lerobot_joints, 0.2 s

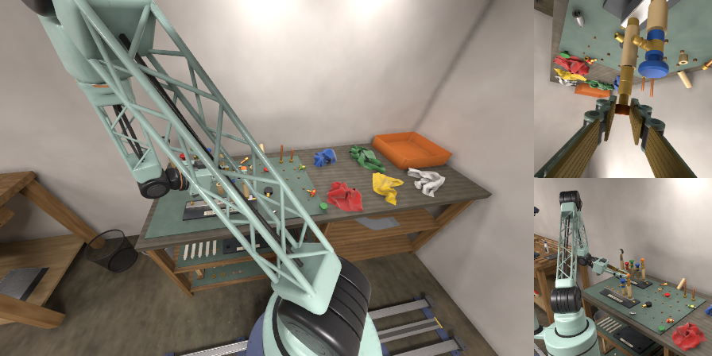R joints -11 39 130 -70 72 -11, 567 -207 254, -10 -93 -36, 99 -11 1, 26. Torso joints 149. Base. Head -45 41. Camera 38 150 766, 53 -53 -66, -71 -70 0
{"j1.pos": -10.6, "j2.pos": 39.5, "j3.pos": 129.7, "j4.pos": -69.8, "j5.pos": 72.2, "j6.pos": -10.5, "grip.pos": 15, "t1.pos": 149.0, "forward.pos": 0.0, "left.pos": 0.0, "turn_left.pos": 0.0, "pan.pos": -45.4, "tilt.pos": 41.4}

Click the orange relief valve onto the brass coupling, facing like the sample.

{"j1.pos": -9.9, "j2.pos": 39.1, "j3.pos": 129.9, "j4.pos": -69.7, "j5.pos": 69.4, "j6.pos": -11.4, "grip.pos": 1, "t1.pos": 148.5, "forward.pos": -0.1, "left.pos": -0.1, "turn_left.pos": 0.0, "pan.pos": -45.3, "tilt.pos": 41.4}
